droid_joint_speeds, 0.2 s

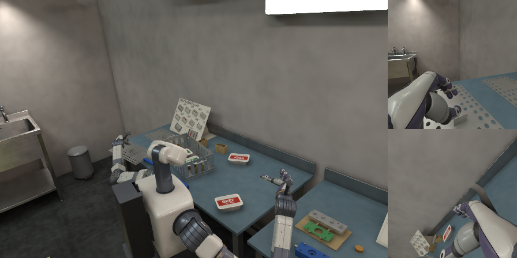R joints 35 41 -8 120 -98 51 -93, 534 -133 262, 4 100 6, 99 -3 -13, 96, tips 15 -12 123, 21 106 124, 4 106 125, -13 107 122, -28 104 102. L joints -47 58 91 56 54 -36 35, 132 1001 97, 58 42 -70, 21 -90 -37, 23, tips 15 -28 124, 23 -65 126, 6 -65 125, -10 -41 66, -22 -39 60. Torso joints 598. Base. Camera -254 -949 1013, 40 82 -41, 88 -48 -9

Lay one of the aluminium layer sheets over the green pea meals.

[-0.01, 0.00, 0.00, 0.00, 0.00, 0.00, -0.01, 0.00, 0.000, 0.000, 0.000, 0.000, 0.000, 0.000, 0.000, 0.000, 0.000, 0.000, 0.000, 0.000, 0.000, 0.000, 0.000, 0.12, 0.35, 0.11, -0.30, -0.46, -0.68, 0.24, 0.77, 0.000, 0.000, 0.000, 0.000, 0.000, 0.000, 0.000, 0.000, 0.000, 0.000, 0.000, 0.000, 0.000, 0.000, 0.000, 0.003, 0.000, 0.000, 0.00]
